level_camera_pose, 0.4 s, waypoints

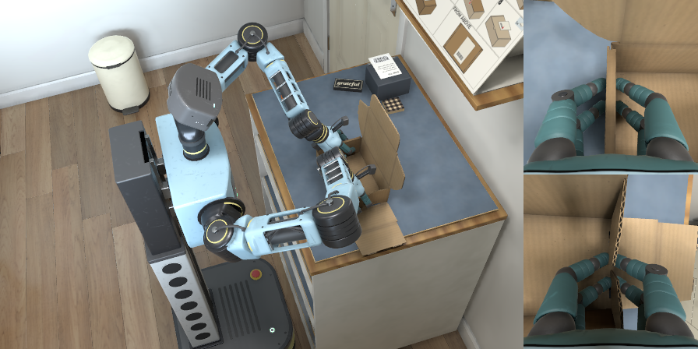R 163 1389 955, 40 92 -1, 28 -14 -95, 0, tips 19 -7 128, 19 6 126, -19 8 127, -19 -5 126. L 134 1380 1161, 58 79 18, 29 0 -96, 7, tips 18 12 131, 19 -12 130, -19 -12 130, -19 12 130. Base. Camera 1422, -8 78 62, 100 10 0
R541847489540592499528486405000t500500500i500500500m500500500r500500500 L534845540558579518529500404007t500500500i500500500m500500500r500500500 B500500500

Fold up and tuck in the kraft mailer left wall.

R541850488539592498528486405000t500515492i500480488m500476486r500519489 L534845541558579518529500404000t500481489i500529483m500529483r500471483
